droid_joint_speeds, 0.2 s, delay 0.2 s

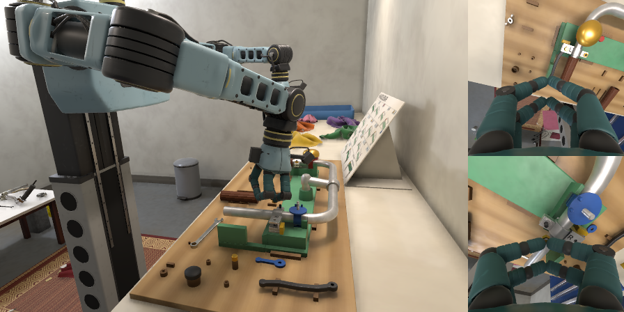R joints 80 22 -103 85 -92 83 -57, 439 -97 90, -18 -11 -98, 51 -86 0, 0, tips 19 -8 109, 19 9 109, -19 6 108, -19 -6 108. L joints 78 84 -84 115 -93 86 -45, 404 367 205, 0 0 -100, 25 -97 0, 0, tips 19 9 128, 19 -5 126, -19 -6 127, -19 8 127. Torso joints 748. Base. Camera 564 -675 364, -30 92 -26, 95 30 -6

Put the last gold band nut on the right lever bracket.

[-0.01, -0.06, 0.01, -0.11, 0.01, 0.00, -0.05, 1.00, 0.000, 0.000, 0.000, 0.000, 0.000, 0.000, 0.000, 0.000, 0.000, 0.000, 0.000, 0.000, 0.00, 0.00, 0.00, 0.00, 0.00, 0.00, 0.00, 1.00, 0.000, -0.104, -0.066, 0.000, 0.139, -0.104, 0.000, 0.139, -0.107, 0.000, -0.137, -0.105, 0.000, 0.000, 0.000, 0.00]
